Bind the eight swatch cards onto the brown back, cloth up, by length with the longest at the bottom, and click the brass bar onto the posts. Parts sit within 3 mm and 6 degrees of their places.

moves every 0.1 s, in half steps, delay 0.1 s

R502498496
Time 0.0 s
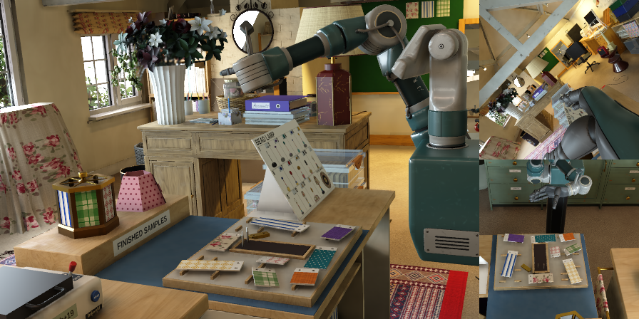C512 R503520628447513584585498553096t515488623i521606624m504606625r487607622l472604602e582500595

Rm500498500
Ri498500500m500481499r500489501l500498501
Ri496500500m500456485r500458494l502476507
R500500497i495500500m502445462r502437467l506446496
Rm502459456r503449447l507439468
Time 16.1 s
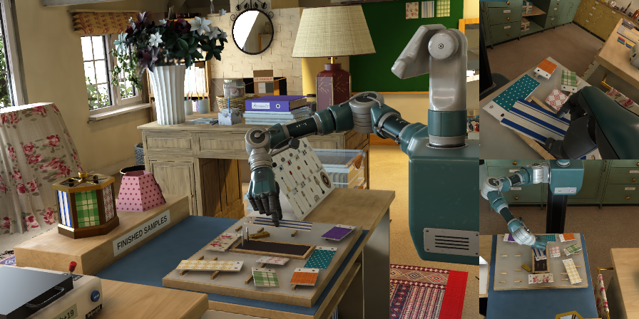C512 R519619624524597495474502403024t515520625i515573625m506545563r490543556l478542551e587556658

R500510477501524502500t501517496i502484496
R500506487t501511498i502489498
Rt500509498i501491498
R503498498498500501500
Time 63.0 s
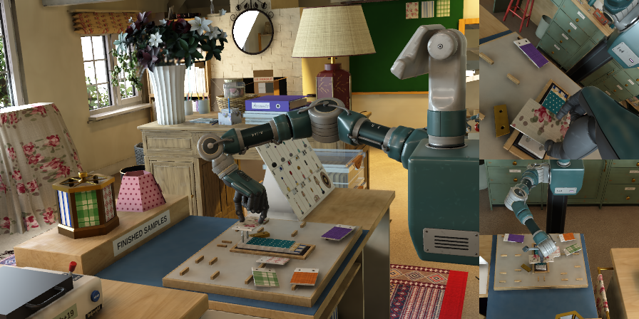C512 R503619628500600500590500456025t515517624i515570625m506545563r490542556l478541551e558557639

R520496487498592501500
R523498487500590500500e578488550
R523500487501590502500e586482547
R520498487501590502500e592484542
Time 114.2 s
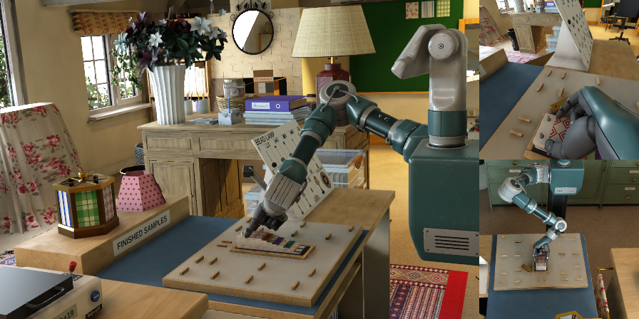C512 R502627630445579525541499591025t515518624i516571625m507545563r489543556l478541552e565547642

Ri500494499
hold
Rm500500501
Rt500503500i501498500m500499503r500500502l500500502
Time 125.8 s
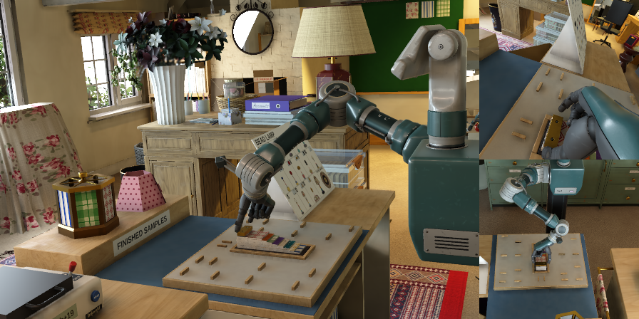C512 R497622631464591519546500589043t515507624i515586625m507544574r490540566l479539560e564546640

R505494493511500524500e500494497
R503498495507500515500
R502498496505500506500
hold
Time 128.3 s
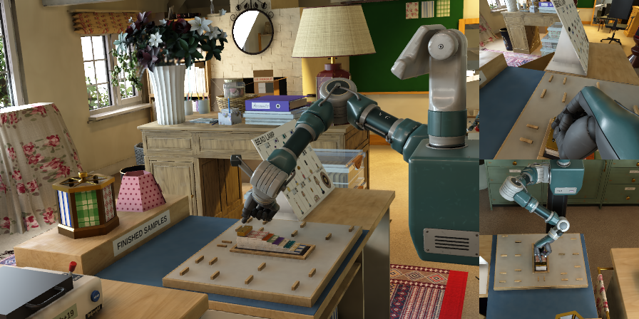C512 R498621630449581527546500589000t522545581i517548625m506544575r490540567l478538560e564545640

R500508497
R500508497
R500508497
R500508497
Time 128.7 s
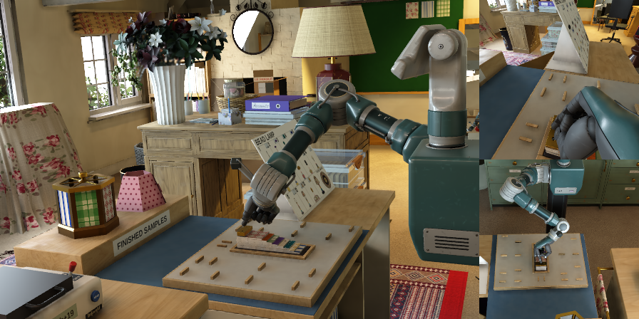C512 R498623631449581527546500589000t521544580i517548625m506544575r490540566l478538560e564546640

R502508496
R502508496
R500510497
R502514499
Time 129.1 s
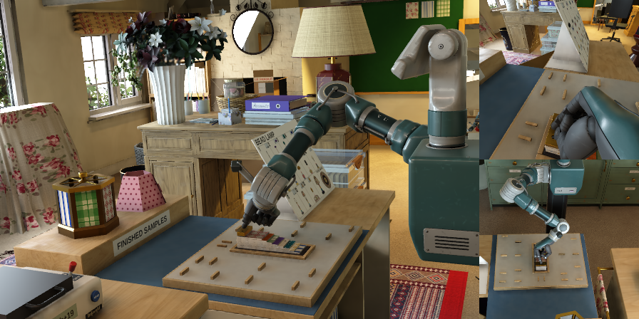C512 R498624630448581527546500589000t521544580i517548624m506544575r490540566l478538560e563547640

R500518497
R500522497
R499526496
R499530496i499503501
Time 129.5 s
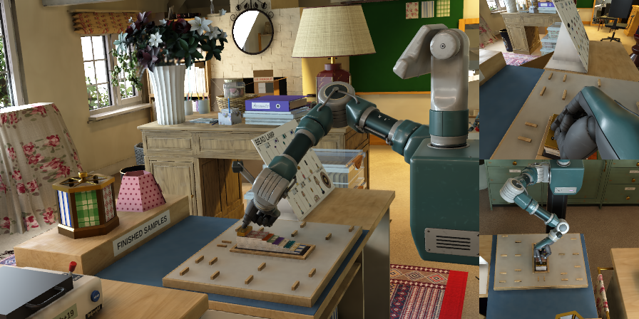C512 R498625631448580528547499588000t521544580i518545624m506544575r490540566l478538560e563547640

R499534496i499505502
R501538494
R501542494
R497502500500500500500i499505502
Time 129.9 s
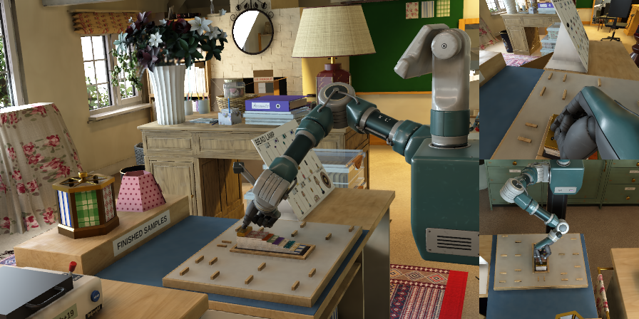C512 R498625631447579529547499588000t521544580i518544623m506544575r490540566l478538560e562548640

hold
Ri498506502
Ri498506502
hold
hold
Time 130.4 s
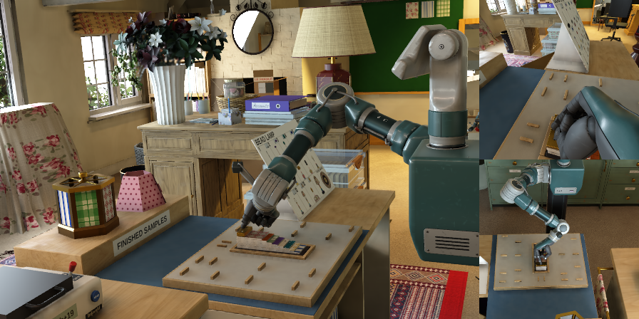C512 R497625631446579529547499588000t521544580i517547624m506544575r490540566l478538560e563548640

R503488498498500497500
R509470495
R524448489498500497500i500501500
R541436481i500498499
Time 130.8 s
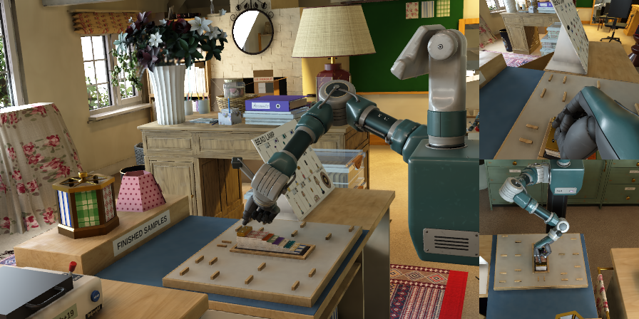C512 R498621631448581528547500588000t521544580i517551626m506544575r490540566l478538560e564546641

R554434475i500497499
R562440472i500501500
R563446470i500502501
R560450473i500502501
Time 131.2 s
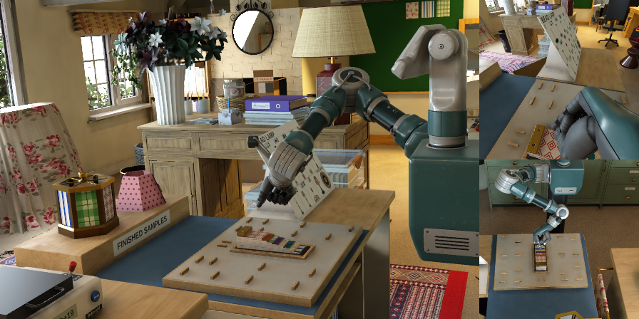C512 R510607626448581527547500589000t521544580i517546624m506544575r490540566l478538560e572538643

R545462480
R529476485
R514490492e508488497
hold
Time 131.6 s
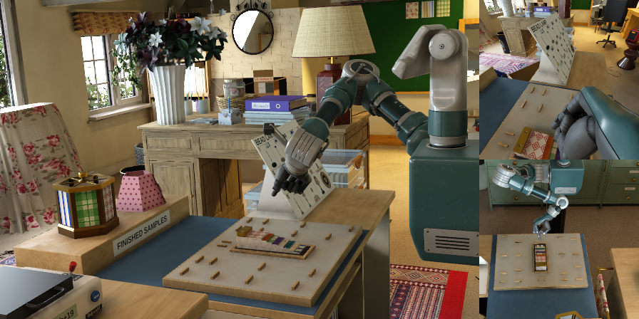C512 R519600622448581527547500588000t521544580i517548625m506544575r490540566l478538560e578533644

R500498497
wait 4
R502500499
hold
hold
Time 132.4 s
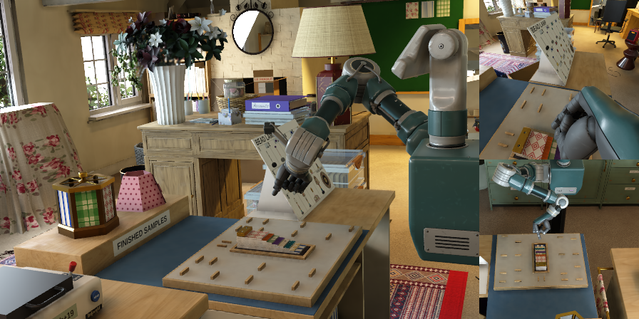C512 R519600622448581527547500588000t521544580i517548625m506544575r490540566l478538560e579532643

hold
Rt500500502i499503501
Rt499498517i499517503m500501511r500499504l500500501
Rt497481538i500536504m499514534r499501525l501497514
Rt496458541i502546500m498537547r498528550l499511539
Rt496448525i504542496m498557537r498556549l495544546
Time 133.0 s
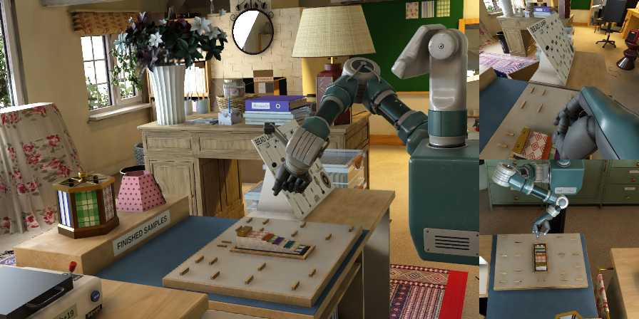C512 R519600622448581527547500588000t520541599i516563628m506545589r490538574l478537563e579532643

Rt498464507i504526495m499544517r499559528l494566527
Rt499480498m500526502r500536507l496550505
Rm500512499r500517498l498526493
Rr500509498l499510495
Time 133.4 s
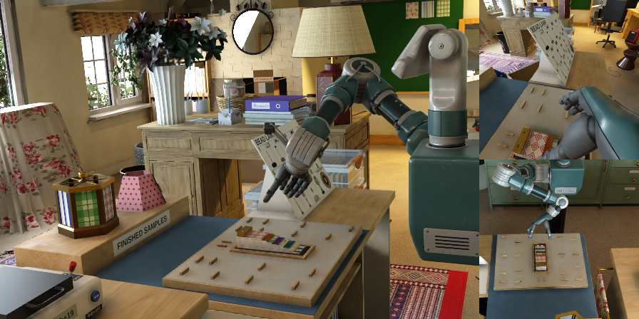C512 R519600622448581527547500588095t516492624i521604625m504600626r488598623l472595607e579532643

hold
Rl500502499
hold
hold
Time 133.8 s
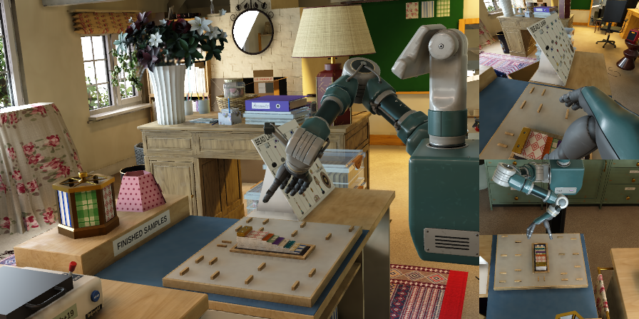C512 R519600622448581527547500588096t516488623i521606624m504606625r488606621l471605602e579532643

hold
hold
hold
hold
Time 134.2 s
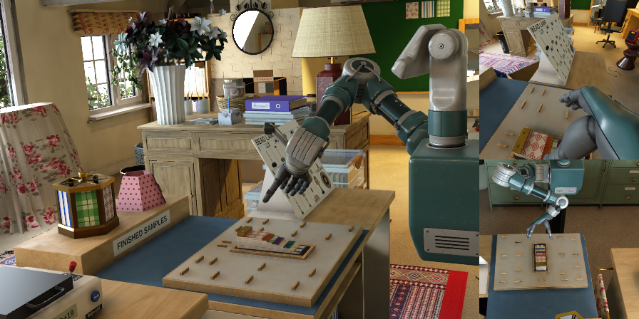C512 R519600622448581527547500588096t516488623i521606624m504607625r488606621l472604602e579532643

hold
hold
hold
hold
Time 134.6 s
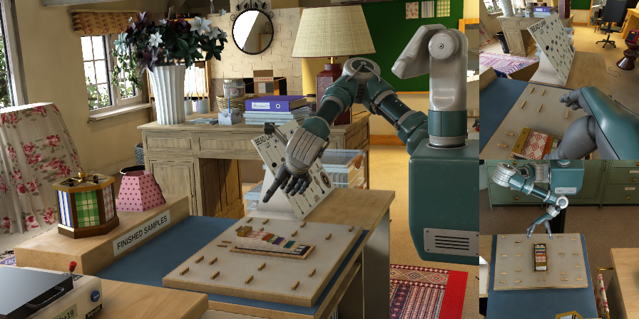C512 R519600622448581527547500588096t516488623i521606624m504607625r488606621l472604602e579532643

done
